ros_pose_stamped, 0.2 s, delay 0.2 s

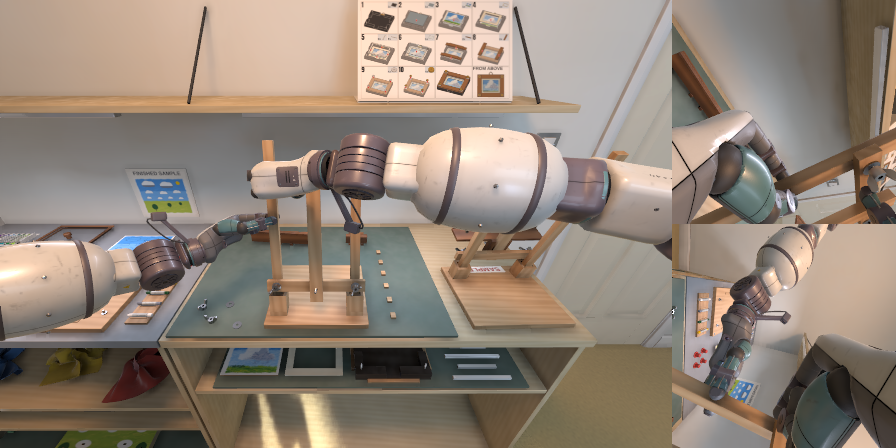R 771 141 1225, 88 33 -34, -31 95 10, 0, tips 30 54 100, 26 58 153, 8 54 93. L 793 161 1120, 6 -98 20, -96 0 27, 1, tips 22 -44 153, 24 -74 155, 9 -56 78. Base. Head 0 30. Camera 217 0 1443, 87 0 -50, 0 -100 0
right_pose: {position: {x: 0.7706, y: 0.1413, z: 1.2249}, orientation: {x: -0.101, y: 0.813, z: 0.131, w: 0.559}}
right_gripper: {position: 0.0000}
right_thumb: {thumb_x: 0.0298, thumb_y: 0.0536, thumb_z: 0.1001}
right_index: {index_x: 0.0261, index_y: 0.0579, index_z: 0.1531}
right_middle: {middle_x: 0.0083, middle_y: 0.0544, middle_z: 0.0931}
left_pose: {position: {x: 0.7927, y: 0.1609, z: 1.1202}, orientation: {x: 0.516, y: -0.365, z: 0.486, w: 0.604}}
left_gripper: {position: 0.0008}
left_thumb: {thumb_x: 0.0224, thumb_y: -0.0436, thumb_z: 0.1532}
left_index: {index_x: 0.0245, index_y: -0.0736, index_z: 0.1546}
left_middle: {middle_x: 0.0089, middle_y: -0.0559, middle_z: 0.0782}
base: {forward: 0.0000, left: 0.0000, turn_left: 0.000}
head: {pan: 0.001, tilt: 0.525}

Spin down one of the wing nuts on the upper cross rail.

right_pose: {position: {x: 0.7754, y: 0.1625, z: 1.2421}, orientation: {x: -0.101, y: 0.812, z: 0.132, w: 0.560}}
right_thumb: {thumb_x: 0.0300, thumb_y: 0.0549, thumb_z: 0.0993}
right_index: {index_x: 0.0251, index_y: 0.0601, index_z: 0.1540}
right_middle: {middle_x: 0.0082, middle_y: 0.0539, middle_z: 0.0932}
left_pose: {position: {x: 0.7923, y: 0.1590, z: 1.1212}, orientation: {x: 0.515, y: -0.366, z: 0.486, w: 0.604}}
left_gripper: {position: 0.0000}
left_thumb: {thumb_x: 0.0269, thumb_y: -0.0666, thumb_z: 0.1452}
left_index: {index_x: 0.0279, index_y: -0.0513, index_z: 0.1466}
left_middle: {middle_x: 0.0088, middle_y: -0.0559, middle_z: 0.0781}
